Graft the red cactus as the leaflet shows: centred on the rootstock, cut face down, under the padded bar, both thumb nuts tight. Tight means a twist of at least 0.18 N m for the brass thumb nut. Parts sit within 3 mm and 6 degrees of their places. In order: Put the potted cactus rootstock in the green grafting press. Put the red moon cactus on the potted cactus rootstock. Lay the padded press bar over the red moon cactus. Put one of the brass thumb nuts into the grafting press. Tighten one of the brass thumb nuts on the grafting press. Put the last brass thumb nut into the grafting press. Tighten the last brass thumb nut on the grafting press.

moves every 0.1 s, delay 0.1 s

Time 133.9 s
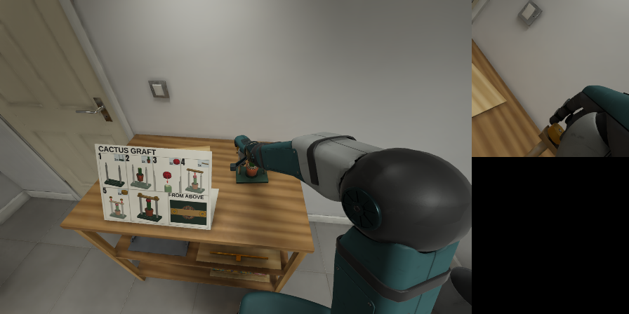C543 R502626391490593536473462589051t515501625i515592626m506544574e539538279 E514543

R518501506500504500500
R519500505500504500500i499498500
R505499508500501500500i499496500
R488500510500498500500i499496500
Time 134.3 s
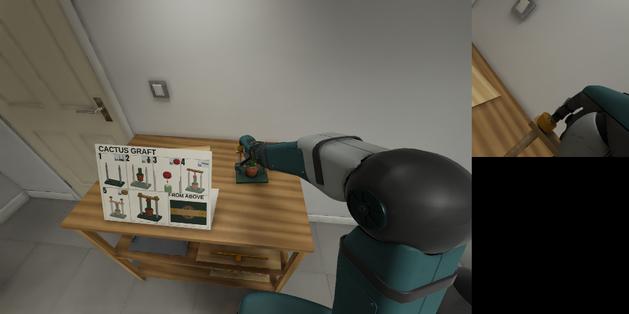C543 R508626393491593536477462590052t515501625i515593625m506544574e540538279 E514543

R481501500500497500500i500499500
R486500486500497500500
R499498487500499500500
R511500498500502500500
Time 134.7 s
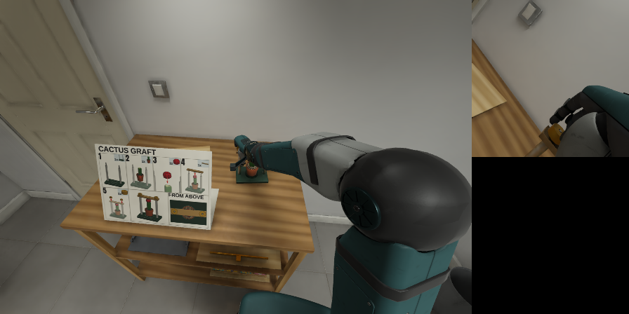C543 R502626392489593536473462589051t515501625i515591625m506544574e539538279 E514543

R518501505500504500500
R519500505500504501500
R505499508500502500500
R489500512500499500500i499496501
